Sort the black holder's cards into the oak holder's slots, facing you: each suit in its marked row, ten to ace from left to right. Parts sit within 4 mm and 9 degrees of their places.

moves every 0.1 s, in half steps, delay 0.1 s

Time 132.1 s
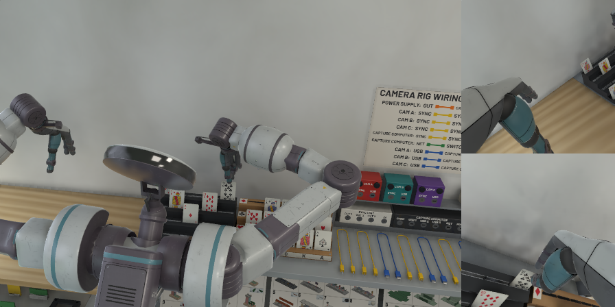C526 R507735679506600493534505594004t521541653i524576655m509554593e592689592 L359702646500600501480501402119t521514652i530370654m506370654e279709557

R496518495
hold
R500502500
hold
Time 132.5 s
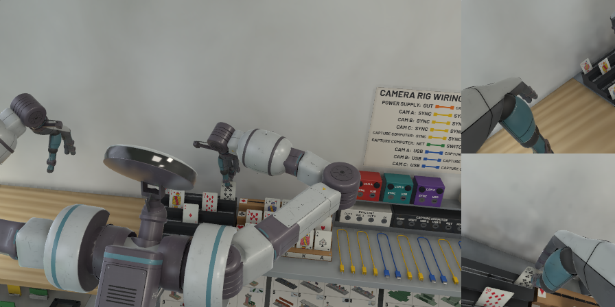C526 R506738678505600493534505594004t521541653i524576655m509554593e591691593 L359702646500600501480501402119t521514652i530370654m506370654e279709557

hold
R501504497t500502500i500497500
R501506496t500506500i501493500
R498508494
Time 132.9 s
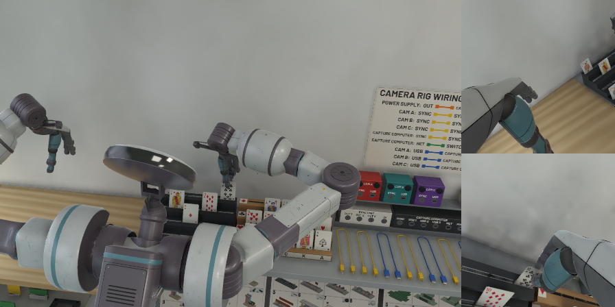C526 R506738678505600493534505594002t521542653i524574656m509554593e591691593 L359702646500600501480501402119t521514652i530370654m506370654e279709557

R499506496t500506500i501493500
Rt500505500i501494500
Rt500505499
Ri500495499m500500499
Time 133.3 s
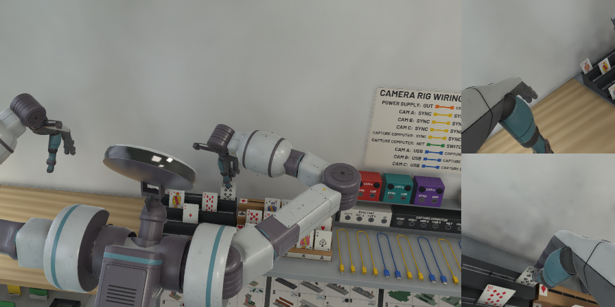C526 R506739677505600493534505594000t521548654i525566655m509554593e592692593 L359702646500600501480501402119t521514652i530370654m506370654e279709557

Ri500496499m500500497
R501492502i501495498m500499496
R502480506t501503499m500500496
R504462511m500500497
